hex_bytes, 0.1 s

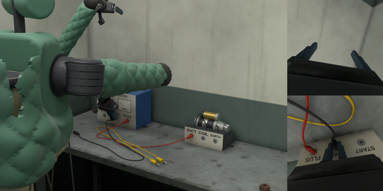R -176 809 2357, 28 87 41, -83 0 56, 17. L -172 193 2260, 32 32 89, -94 0 34, 110. Base. Camera 867, 0 28 96, 100 0 0

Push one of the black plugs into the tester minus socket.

7F17FD810800800800FFF8017FF808800800800000800800800
